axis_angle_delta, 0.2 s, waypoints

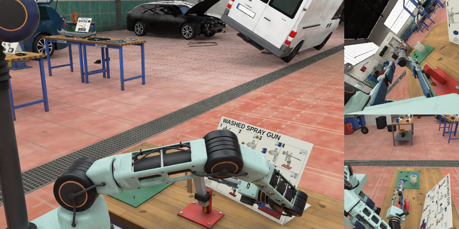R 472 -117 174, -1 100 0, 80 1 -60, 45. Base. Camera -471 -679 743, 75 58 -31, 61 -79 0

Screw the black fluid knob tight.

position: 0.2 0.0 0.0; rotation: 0.00 -1.00 -0.01 26.2
